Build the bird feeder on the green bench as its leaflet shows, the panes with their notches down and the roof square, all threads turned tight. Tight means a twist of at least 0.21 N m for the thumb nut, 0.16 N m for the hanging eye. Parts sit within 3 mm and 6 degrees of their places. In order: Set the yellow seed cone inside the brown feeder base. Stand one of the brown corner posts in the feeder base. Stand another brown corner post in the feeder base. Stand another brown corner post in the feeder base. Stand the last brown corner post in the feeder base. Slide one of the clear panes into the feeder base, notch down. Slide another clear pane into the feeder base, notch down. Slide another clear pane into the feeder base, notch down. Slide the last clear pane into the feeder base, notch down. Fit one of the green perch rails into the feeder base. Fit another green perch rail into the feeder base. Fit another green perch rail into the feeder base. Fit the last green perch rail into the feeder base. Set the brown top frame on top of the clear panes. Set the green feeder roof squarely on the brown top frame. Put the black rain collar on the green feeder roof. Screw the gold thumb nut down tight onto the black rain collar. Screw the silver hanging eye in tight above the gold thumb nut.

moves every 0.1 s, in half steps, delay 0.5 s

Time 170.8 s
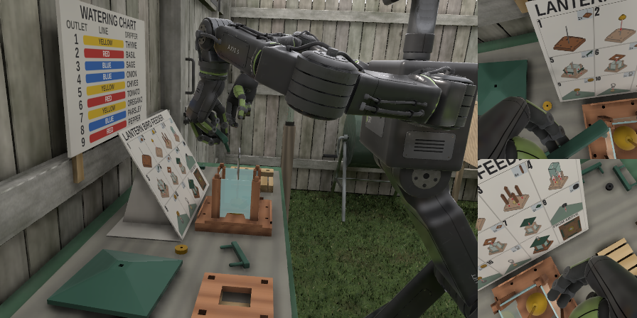C515 R504541517505575434453561564026t515526625i524567625m506567625r490540566l479539560e562487594 L493543462550581530581444518010t515466624i523441626m506441626r490457556l478459551e533507390

R530500598521472512500 L509498539504536508500
R530500595520472514500 L509498539504536508500
R530502595521472512500 L509498539504536508500
R530500595521472512500 L509496539504536508500
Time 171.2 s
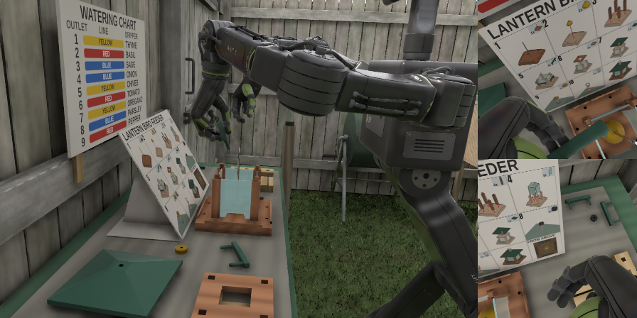C515 R510542537510583445437548561026t515526625i524567625m506567625r490540566l479539560e573489602 L494543469552584519585448497010t515466624i523441626m506441626r490457556l478459551e531507394

R530500595519470511500 L510498537504536508500
R529500584518474510500 L510498537504536508500
R523500566515480510500 L510498537504536508500
R515500541510488506500 L510496537504536508500
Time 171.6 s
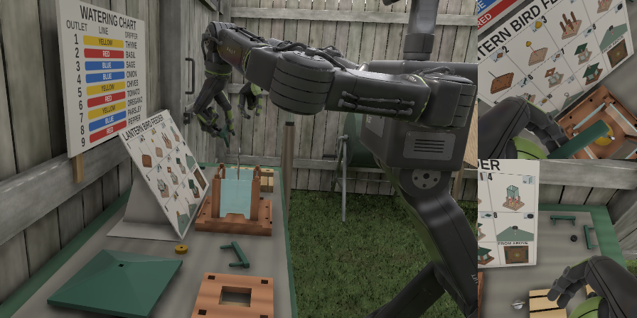C515 R516543559512591460421534552026t515526625i524567625m506567625r490540566l479539560e589497612 L496543478550587506584453473010t515466624i523441626m506441626r490457556l478459551e528507400

L509498536504534508500
L508498538504536508500e493492536
L510498537504536508500t500488496i499509496m500508496e493496536
L510496537501536508500e494500542
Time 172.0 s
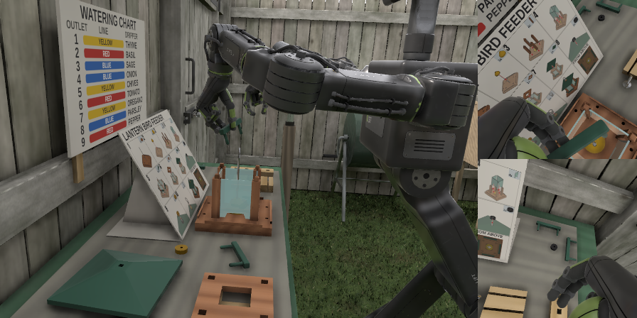C515 R522544581511596476409520537026t515526625i524567625m506567625r490540566l479539560e607510617 L498543488544590494574460447010t515466624i523441626m506441626r490457556l478459551e525508409

L512498539502536510500e494502542
R504498498 L513502537504536508500e496504536
L512502536504536508500
L510510535504536508500t502486496i498507498
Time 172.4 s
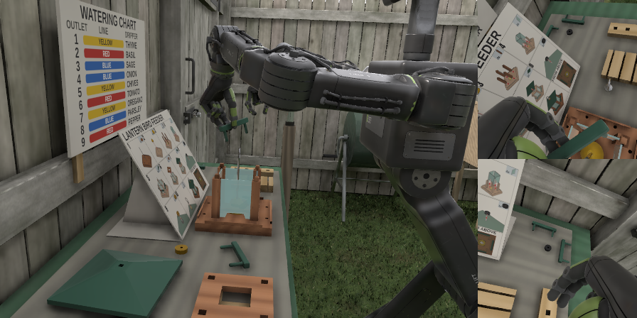C515 R523544583511597478408518535026t515526625i524567625m506567625r490540566l479539560e609511617 L499543495537592485561464429010t515466624i523441626m506441626r490457556l478459551e524508414

L510514535504536508500
L511520533504536508500
L511530533504536508500
L510552529502532507500
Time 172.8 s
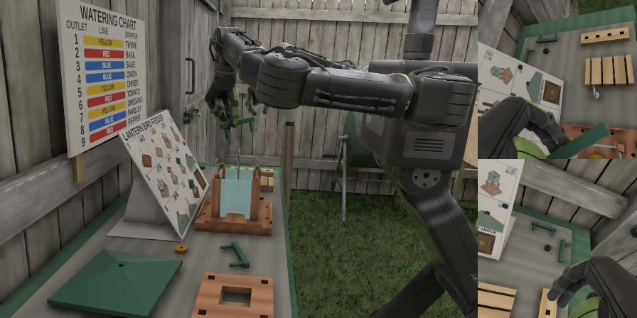C515 R523544583511597478408518536026t515526625i524567625m506567625r490540566l479539560e609510617 L500543504526594478542469414010t514467624i524442625m506441625r490457556l478459551e523508422

L507578519502528507500
L505596509502522504500e502548507
L503604503502516504500
L501604498502512504500
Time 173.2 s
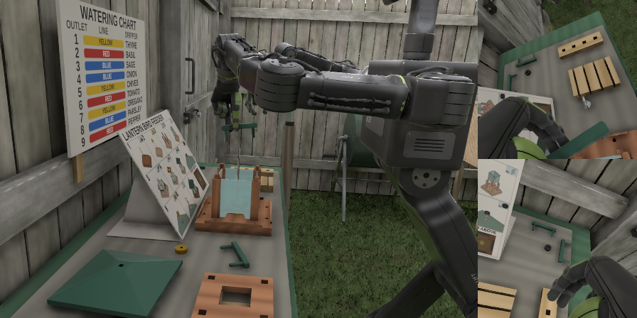C515 R523544583511597478408518536026t515526625i524567625m506567625r490540566l479539560e609510617 L502547512514596475518473406010t514466624i523441625m506441625r490457556l478459551e523511430

L503604497502510504500
L503596497500510503500
L503574497502508501500
L503546497502504501500
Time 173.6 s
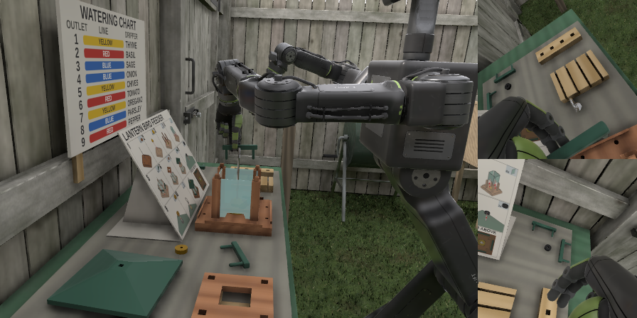C515 R523544583511597478408518536026t515526625i524567625m506567625r490540566l479539560e609511617 L503565516505596474500474403010t514466624i523441625m506441625r490457556l478459551e523519434

L503518497
hold
hold
hold
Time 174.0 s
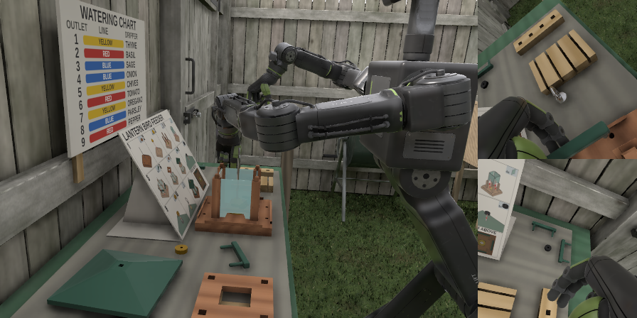C515 R523544583511597478408518536026t515526625i524567625m506567625r490540566l479539560e608511617 L503588516501597475492475404010t514466624i523441625m506441625r490457556l478459551e525534434

hold
hold
R500496494 L501498496
hold
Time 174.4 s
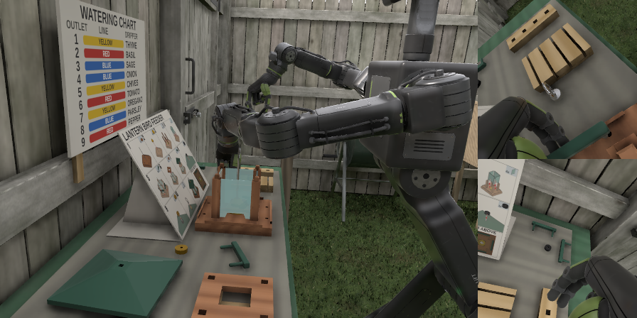C515 R523544583511597478408518536026t515526625i524567625m506567625r490540566l479539560e608511617 L503591516500597475492475403010t514466624i523441625m506441625r490457556l478459551e525535434

L501498496
R503498497
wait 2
L507504501499500502500
L512512502
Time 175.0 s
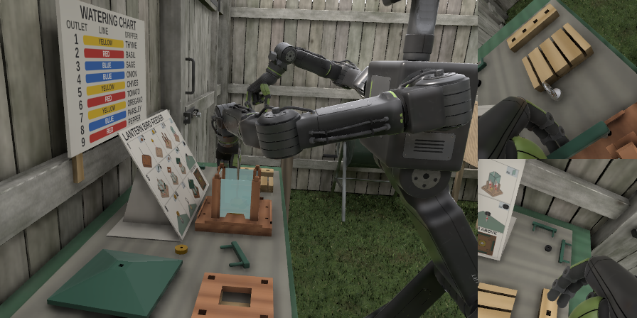C515 R523544583511597478408518536026t515526625i524567625m506567625r490540566l479539560e608510617 L502591515500597475492475403010t514466624i523441625m506441625r490457556l478459551e525535434

L512510502499500502500
hold
hold
hold
L503500497
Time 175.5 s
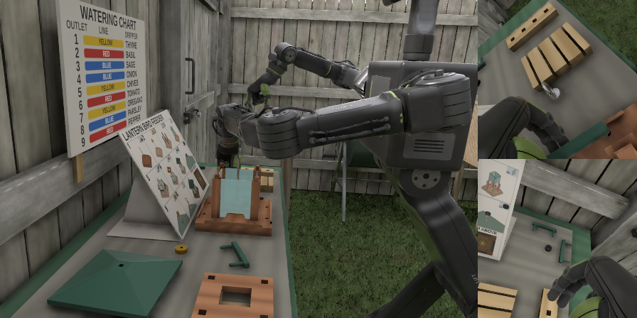C515 R523544583511597478408518536026t515526625i524567625m506567625r490540566l479539560e608510617 L504592516500597474492474404010t514466624i523441625m506441625r490457556l478459551e525536434

L503504497497500500500
L503508497
L501510498
hold
hold
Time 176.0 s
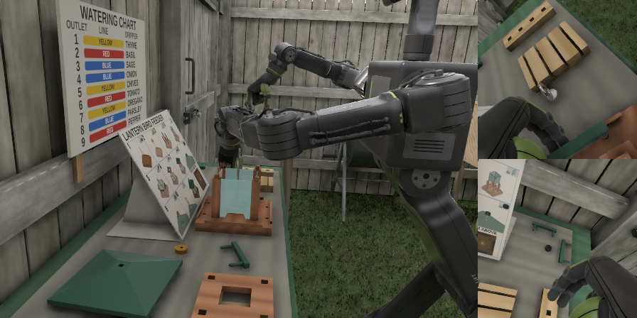C515 R523544583511597478408518536026t515526625i524567625m506567625r490540566l479539560e608510617 L504593516499597474492474404010t514466624i523441625m506441625r490457556l478459551e525536434

hold
L501506498497500500500
L501512498t501490497i499506498m500506497
L503510497497500500500t500497499i500502499m500502499
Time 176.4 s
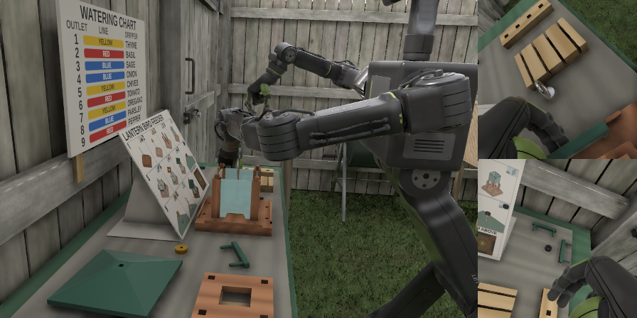C515 R523544583511597478408518536026t515526625i524567625m506567625r490540566l479539560e608510617 L504595516499596473492473404010t514466624i523441625m506441625r490457556l478459551e526537435

Lt500501500i500499500m500499500e499494507
Lt500503500i500496500m500496500
Lt500504500i500494500m500495500
Lt501505500i500492500m500494500r500502504l500501502
Lt501503500i501491501m500494501r500501504l500502505
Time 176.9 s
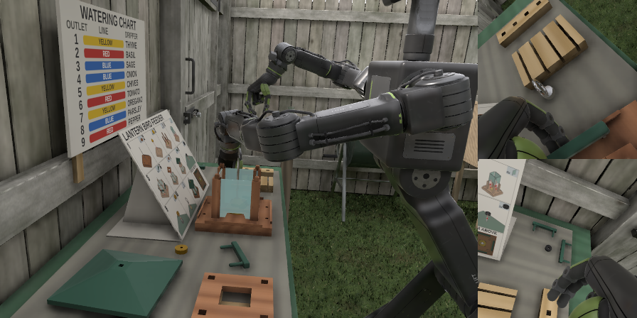C515 R523544583511597478408518536026t515526625i524567625m506567625r490540566l479539560e608510617 L504597516500596471492471404010t514467624i523442625m506441625r490457556l478459551e526537436

Li501491502m500494501r500502507l500501504
Lm500495501
Li500501500m500494502r500500503l501500502
Lr500500502
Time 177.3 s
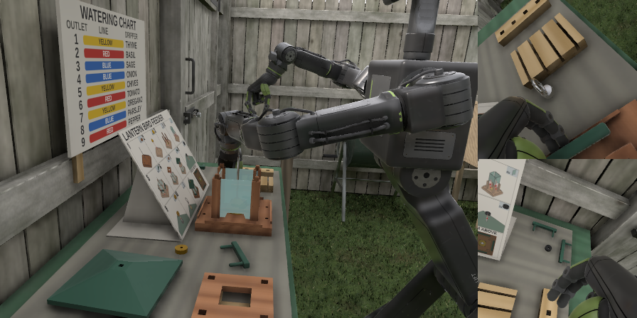C515 R523544582511597478408518536026t515526625i524567625m506567625r490540566l479539560e608510617 L504597516499596471492471405016t514470624i523440624m506438625r490457556l478459551e526537436

Li500503500m501493503r500500502l500500502
Lr500500502l500500502
Li500501500m501492503
Lt500499500
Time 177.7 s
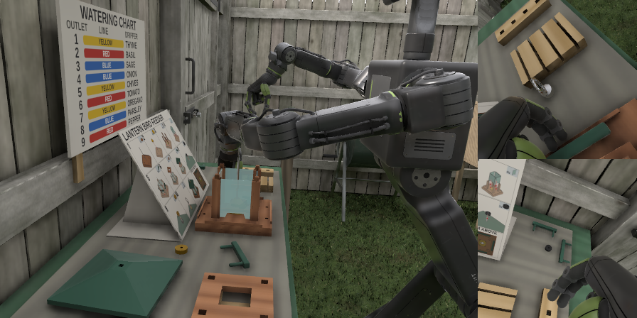C515 R523544583511597478408518536026t515526625i524567625m506567625r490540566l479539560e608510617 L504597516499596471492471405025t515473624i524430626m506436624r490460563l478460556e526537436

Ll500501501
Lm500491503
L503496500
L503474505m500491504
L504446511t500502500i500498500m500497501
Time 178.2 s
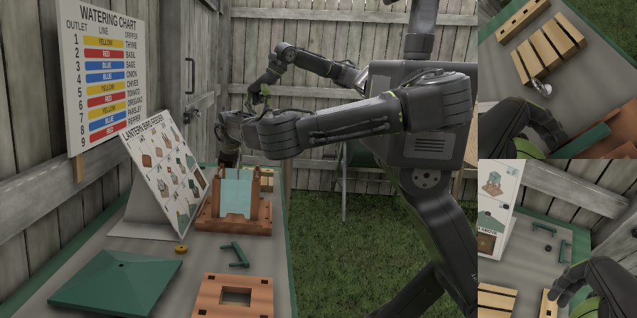C515 R523544582511597478408518536026t515526625i524567625m506567625r490540566l479539560e608510617 L504597516499596471493471405023t515473624i524434626m506436624r490459566l478461559e526536436

L504424508m500503498
L503410503m500504498
L504398495501504498500m500503499
L508392491503510497500e491444498
L517398473503518497500e493450481
L531410453505524497500e494466461
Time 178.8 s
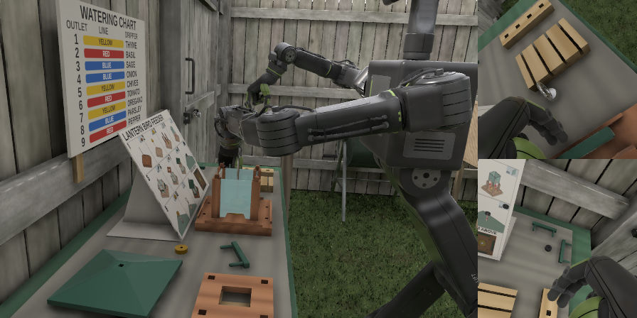C515 R523544583511597478408518536026t515526625i524567625m506567625r490540566l479539560e608510617 L504590518499596471492471405028t515473624i524433626m506427627r490460566l478461560e525532437

L542440434507530495500e497486438
L551466417508534494500
L554486410506536492500
L556496408506538492500
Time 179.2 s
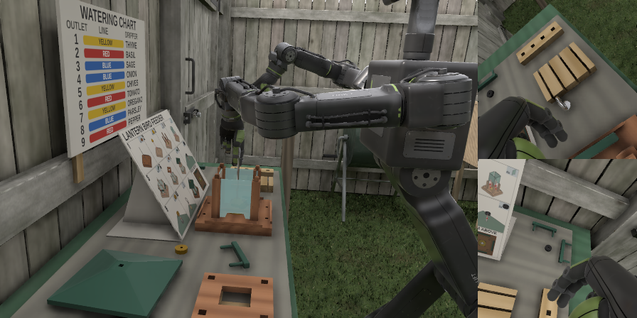C515 R523544583511597478408518536026t515526625i524567625m506567625r490540566l479539560e608510617 L505568517499596472487472405028t515474624i524432626m506431626r490460566l478461560e523521435

L547500409506538492500
L535500409508536494500
L519500409506536492500
L503502406508538491500e523508441
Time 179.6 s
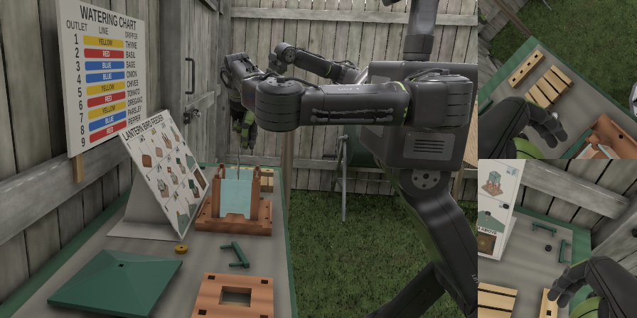C515 R523544582511597478408518536026t515526625i524567625m506567625r490540566l479539560e608511617 L513557504496597477468477408028t515474624i524432626m506431626r490460566l478461560e523520423

L483500408509538492500
L466502406508536494500
L455504407506536492500
L450510411506536492500e509482476
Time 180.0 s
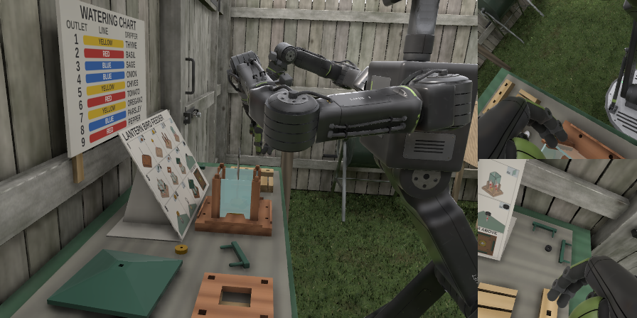C515 R523544582511597478408518536026t515526625i524567625m506567625r490540566l479539560e608511617 L522557483494599485440484421028t515474624i524432626m506431626r490460566l478461560e528526402

L452532418507536495500e507470480
L457556427505532497500e504474485
L473582448504524498500e505506494
L486600473504518498500e500532506
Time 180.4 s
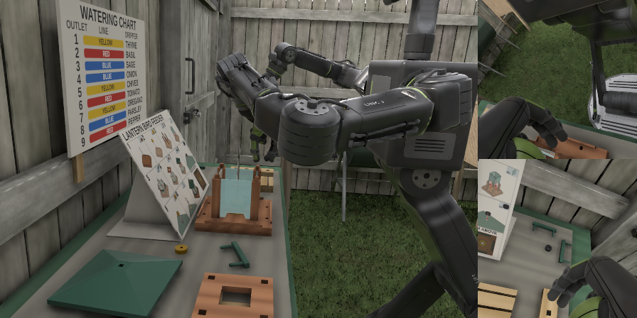C515 R523544582511597478408518536026t515526625i524567625m506567625r490540566l479539560e608510617 L519557466496600492422491438028t515474624i524432626m506431626r490460566l478461560e531527393

L495608488501512498500
L498606496500508500500
L501584498502506501500
L504564498502504501500
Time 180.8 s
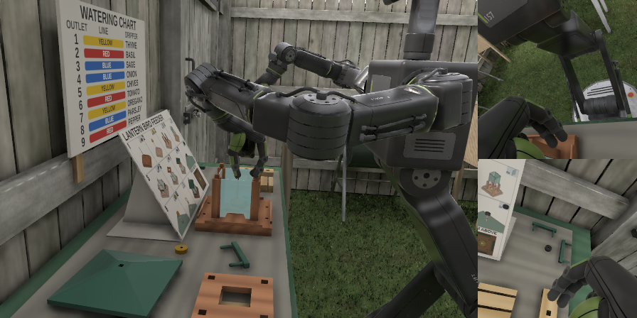C515 R523544583511597478408518536026t515526625i524567625m506567625r490540566l479539560e608510617 L508564449499600497408498460028t515474624i524432626m506431626r490460566l478461560e533522389

L503532500
L501510498500502500500
hold
hold
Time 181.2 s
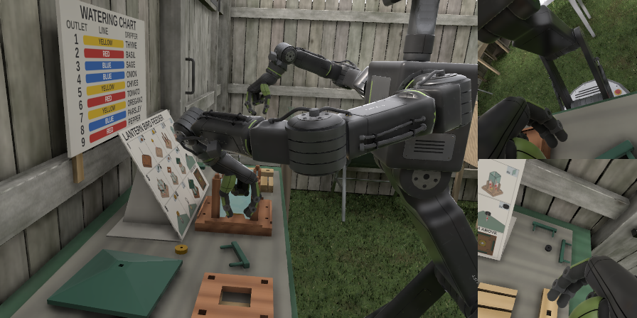C515 R523544582511597478408518536026t515526625i524567625m506567625r490540566l479539560e608511617 L506589445500600500405500470028t515474624i524432626m506431626r490460566l478461560e534533391

L503514497
L504532498500500503500
L504538498
L501532498e499508507
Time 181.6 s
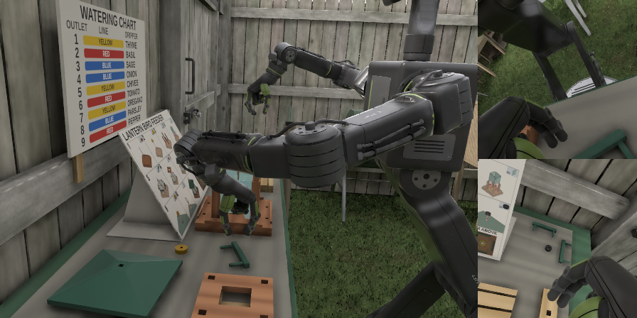C515 R523544582511597478408518536026t515526625i524567625m506567625r490540566l479539560e608511617 L506595445501600500404501472028t515474624i524432626m506431626r490460566l478461560e534535392

L501528498
L501524498
L503516497
hold
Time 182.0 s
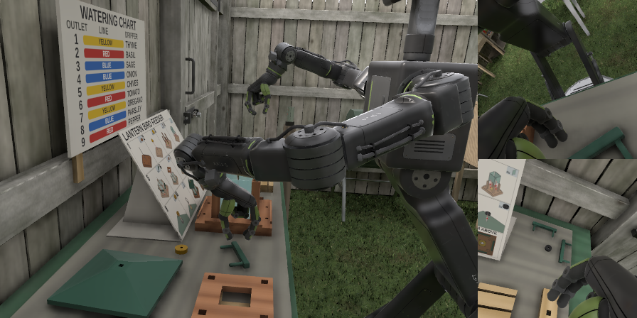C515 R523544583511597478408518536026t515526625i524567625m506567625r490540566l479539560e608511617 L506599445500600500404500472028t515474624i524432626m506431626r490460566l478461560e534537392

hold
Lt500495500i500505500m500505500
hold
Li500506500m500506500
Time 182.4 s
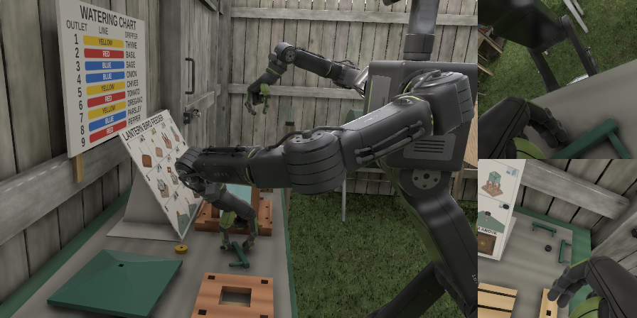C515 R523544583511597478408518536026t515526625i524567625m506567625r490540566l479539560e608510617 L506606445500600500404500472027t515474624i524432625m506431625r490460566l478461560e535539394

Lt500496500i500507500m500505500
Lt500496500i500507499m500505500
Lt500496500i500508499m500506500
Lt500498500i499508499m500503500
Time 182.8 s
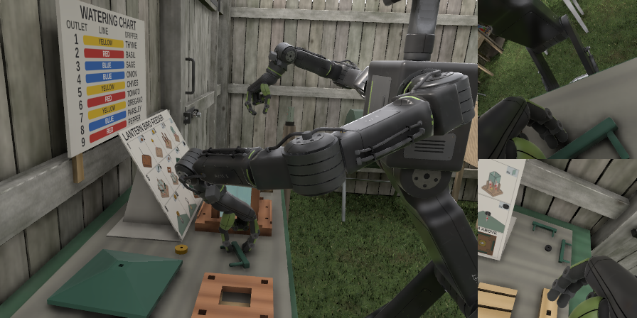C515 R523544583511597478408518536026t515526625i524567625m506567625r490540566l479539560e608510617 L506606446500600500404500472021t515471624i524434626m506435626r490460566l478461560e535539394

Li499501499m500501499
Lt501491497i499503498m500504498r500500499l501500499
Lt502483494i498506497m499507496r500500497l501500497
Lt502480493i498509497m499510496
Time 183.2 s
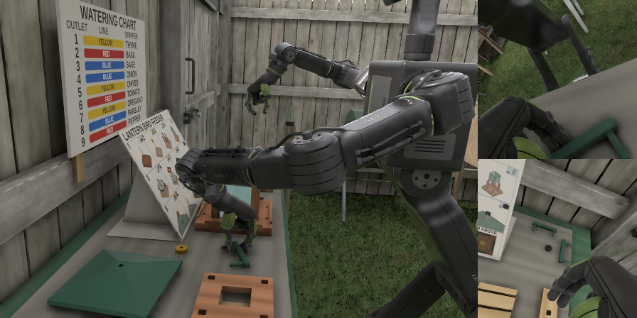C515 R523544583511597478408518536026t515526625i524567625m506567625r490540566l479539560e608510617 L506606446500600500404500472011t515467624i524441626m506441626r490460566l478461560e535539394

Lr500500497l501500497
Li499510497r500500497l501499497
Li499509497r500500497
Lr500500497l500500498
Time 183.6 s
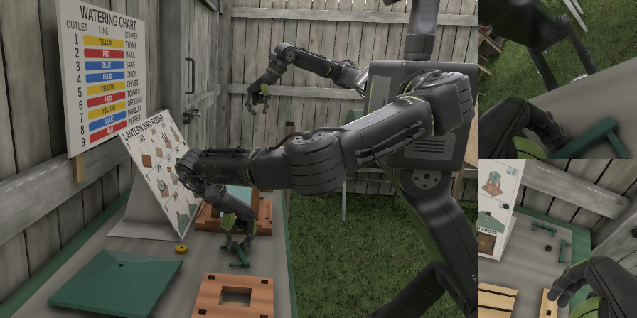C515 R523544582511597478408518536026t515526625i524567625m506567625r490540566l479539560e608510617 L506606445499600500404499472010t515466624i524441625m506441625r490460565l479461558e535539394

Lr500500497l500500498
hold
hold
R492498494495504493500t500498500i500502500m500502500 L501474498r499499498l500499499
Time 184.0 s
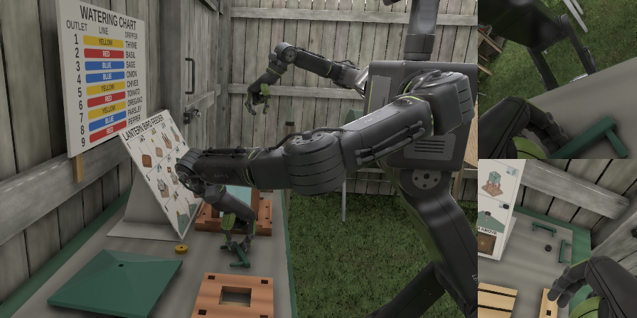C515 R523544583511597478408518536026t515526625i524567625m506567625r490540566l479539560e608510617 L506606445499600500404499472009t515466624i524442625m506442625r490460561l479461555e535539394

R485498490489508485500 L503444500
R479498488483512480500 L501414498501496498500
R476498485480514478500e454464490 L504400498501494498500r500498499l500499499e497454482
R474500484479516475500 L503388497503492500500
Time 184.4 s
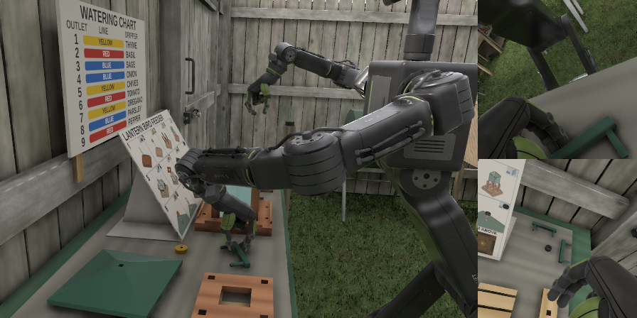C515 R523544583511597478408518536026t515526625i524567625m506567625r490540566l479539560e608510617 L506606445499600500404500472009t515466624i524442625m506442625r491460558l479460553e535539394

R474498484479516475500 L504386498504492498500
R476500485479516475500 L504388498503492497500
R476500485481516476500 L503390500503492497500
R476502485481516476500 L500390506504488498500e496454499
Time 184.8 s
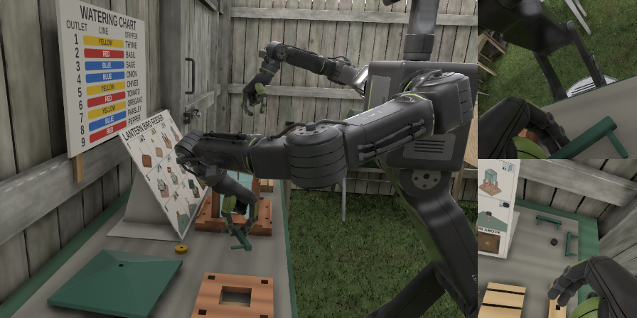C515 R519544580520592467414532539030t515524625i524569625m506569625r490540566l479539560e602507616 L506593445500600500405500470009t515466624i524442625m506442625r490459557l479459552e534535392

R476500485479516475500 L499394517504484498500e492450506
R476500485479516475500 L494410542505478497500
R476502485481516476500 L490434565509470495500
R476502485479516475500 L489460579511464493500
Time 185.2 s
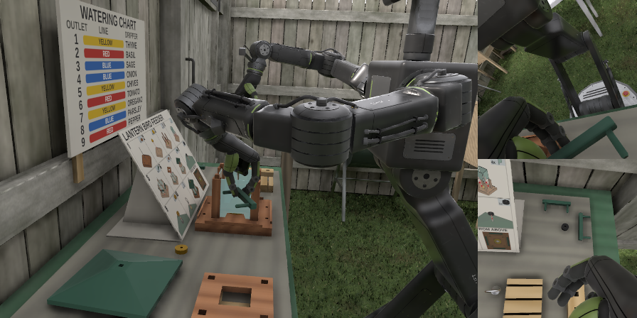C515 R513544576533579448429557542030t515524625i524569625m506569625r490540566l479539560e589499612 L506565446501600503407502464009t515466624i524442625m506442625r490457556l478459551e534523387

R477502486479516475500 L488482583509464495500
R479502485481516476500 L485494587511464496500e486504530
R479500485481516476500 L485498587511462496500e487504528
R480500483479516475500 L488500586511462496500e488506527
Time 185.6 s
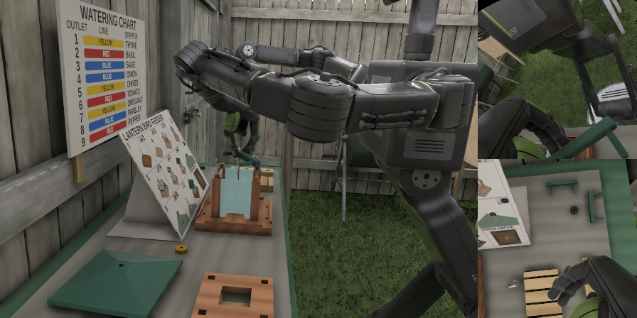C515 R507544573539563433447575540030t515524625i524569625m506569625r490540566l479539560e578498608 L505546455502600507414506449009t515466624i524442625m506442625r490457556l478459551e532515391

R479502482479516475500 L486502588511464496500
R479502482479516475500 L486500588511464496500
R480502483481514476500 L486500588511462496500
R485502487484512482500 L486502585511462496500t501481493e490506531
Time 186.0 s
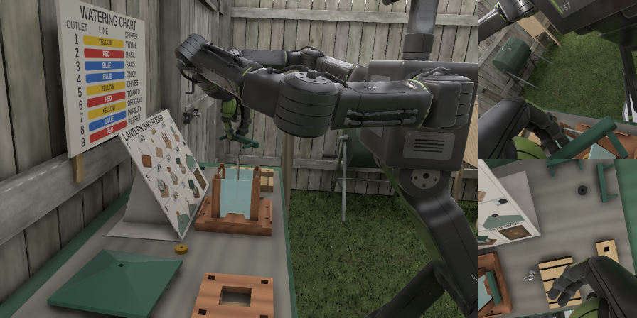C515 R502544569540544420467589532030t515524625i524569625m506569625r490540566l479539560e569499603 L501544474503599515432513428009t515466624i524442625m506442625r490457556l478459551e529515397

R491500489487510487500 L488502586511464496500e490500534
R498498493494506492500 L488498589513462497500
L488500589513462497500
L486500588511462499500
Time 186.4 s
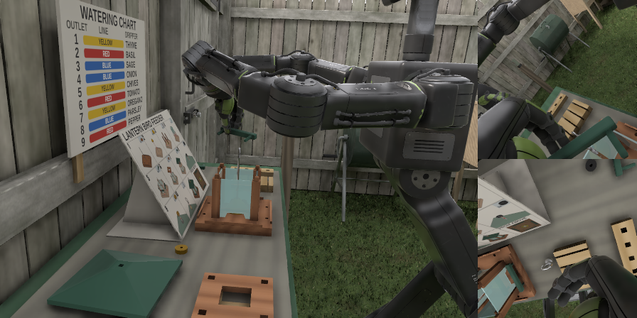C515 R497544566537526411485597522030t515524625i524569625m506569625r490540566l479539560e561503598 L499544492502598522452520415009t515466624i524442625m506442625r490457556l478459551e527517402

L488500586510464498500e490484549
L486498588511462496500
L486500588511462496500
L486500588511462499500
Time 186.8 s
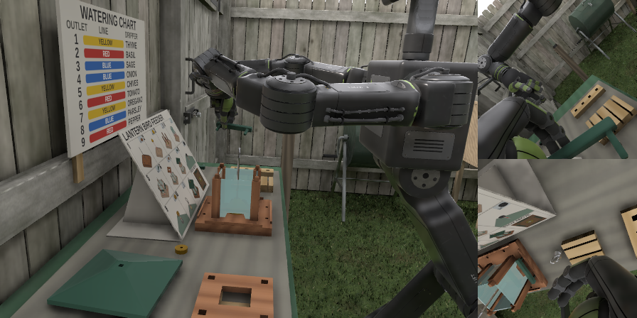C515 R495544565534516407495599515030t515524625i524569625m506569625r490540566l479539560e557506595 L495544514499595531481530406009t515466624i524442625m506442625r490457556l478459551e524517412

L488498583511464499500e501460571
L491498570510470498500e506458565
L493498552506478500500e508472553
L497498526504488501500e506484531
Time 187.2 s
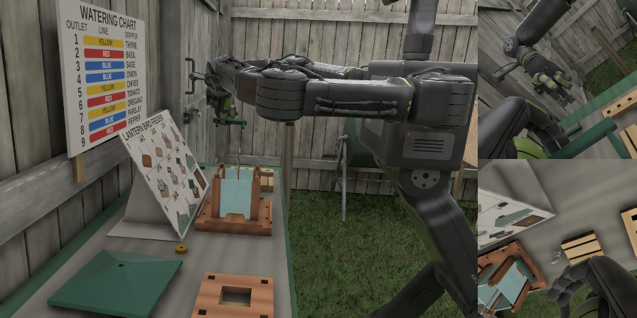C515 R495544565534516407495599515030t515524625i524569625m506569625r490540566l479539560e557506595 L492544534493593536509536407009t515466624i524442625m506442625r490457556l478459551e523513423

Le501496514
R502496494 L501498496500498503500
hold
hold
